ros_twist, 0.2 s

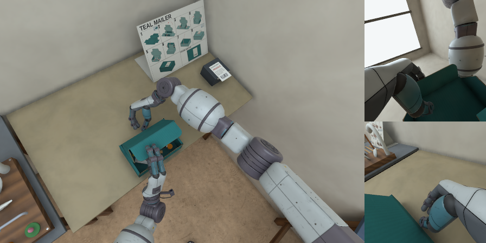R 806 -180 52, -46 41 -79, 85 45 -27, 16, tips 21 40 153, 30 76 154, 6 76 154. L 651 -125 184, 93 -33 14, 19 14 -97, 54, tips 22 -21 153, 30 -98 154, 6 -95 154. Base. Camera 487 8 950, 22 -37 -90, -62 -77 16

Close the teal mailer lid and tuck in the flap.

right_twist: {linear: {x: 0.000, y: 0.000, z: 0.000}, angular: {x: 0.00, y: 0.00, z: 0.00}}
right_gripper: {position: 0.015}
right_thumb: {thumb_x: -0.001, thumb_y: 0.005, thumb_z: 0.001}
right_index: {index_x: 0.000, index_y: 0.000, index_z: 0.000}
right_middle: {middle_x: 0.000, middle_y: 0.000, middle_z: 0.000}
left_twist: {linear: {x: -0.094, y: 0.030, z: 0.041}, angular: {x: -0.16, y: 0.65, z: -0.07}}
left_gripper: {position: 0.052}
left_thumb: {thumb_x: 0.000, thumb_y: 0.000, thumb_z: 0.000}
left_index: {index_x: 0.001, index_y: 0.008, index_z: 0.003}
left_middle: {middle_x: 0.000, middle_y: 0.000, middle_z: 0.000}
cmd_vel: {linear: {x: 0.000, y: 0.000}, angular: {z: 0.00}}
